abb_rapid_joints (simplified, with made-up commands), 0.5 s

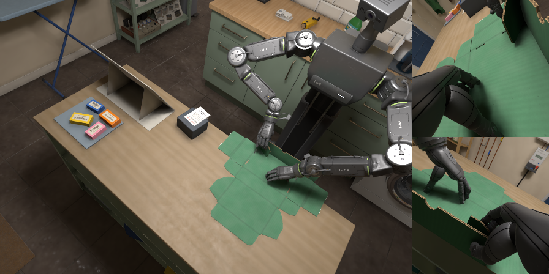R joints 58 52 -108 130 -4 -59 109, 380 -88 891, 8 31 -95, 99 10 12, 21, tips 13 29 102, 17 67 106, 3 57 104, -10 62 102, -23 84 88. L joints 81 31 -123 95 57 -18 26, 477 46 852, 1 0 -100, -47 88 0, 81, tips 13 9 104, 17 -87 105, 2 -90 103, -11 -90 102, -24 -88 86. Torso joints 805. Base. Camera 1210 35 1918, -51 -30 -81, -63 77 12
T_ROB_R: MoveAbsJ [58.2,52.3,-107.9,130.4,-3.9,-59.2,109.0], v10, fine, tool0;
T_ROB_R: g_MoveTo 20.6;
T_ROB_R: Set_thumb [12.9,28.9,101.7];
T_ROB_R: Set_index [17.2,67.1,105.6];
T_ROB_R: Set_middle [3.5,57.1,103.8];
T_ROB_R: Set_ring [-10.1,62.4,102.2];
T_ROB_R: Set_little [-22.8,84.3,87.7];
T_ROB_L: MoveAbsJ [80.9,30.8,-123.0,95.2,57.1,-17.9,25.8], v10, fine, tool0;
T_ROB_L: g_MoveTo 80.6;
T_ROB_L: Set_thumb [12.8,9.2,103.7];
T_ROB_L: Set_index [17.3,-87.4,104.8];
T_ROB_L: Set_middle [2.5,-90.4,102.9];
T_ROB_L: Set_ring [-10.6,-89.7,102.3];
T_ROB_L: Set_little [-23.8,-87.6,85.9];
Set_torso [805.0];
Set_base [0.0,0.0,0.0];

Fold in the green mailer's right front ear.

T_ROB_R: MoveAbsJ [56.9,51.7,-107.5,130.7,-5.8,-60.8,110.0], v20, fine, tool0;
T_ROB_R: g_MoveTo 0.5;
T_ROB_R: Set_thumb [13.5,41.3,99.6];
T_ROB_R: Set_index [17.1,55.3,103.4];
T_ROB_R: Set_middle [3.8,40.6,100.8];
T_ROB_R: Set_ring [-10.1,54.5,102.2];
T_ROB_R: Set_little [-23.9,81.9,89.3];
T_ROB_L: MoveAbsJ [81.5,28.7,-125.3,93.4,60.5,-17.9,24.4], v20, fine, tool0;
T_ROB_L: g_MoveTo 80.3;
T_ROB_L: Set_thumb [12.8,7.7,104.4];
T_ROB_L: Set_index [17.4,-87.3,105.1];
T_ROB_L: Set_middle [3.3,-88.6,105.3];
T_ROB_L: Set_little [-23.9,-87.6,85.3];
Set_base [-0.1,-0.1,0.0];
